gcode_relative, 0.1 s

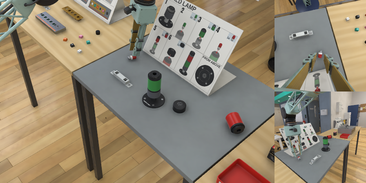R 993 -244 59, -14 10 -98, 59 81 0, 36. Base. Camera -48 -996 1009, 59 42 -69, 58 -81 0

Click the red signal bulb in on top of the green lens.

G91 G1 X-0.9 Y0.2 Z-5.8
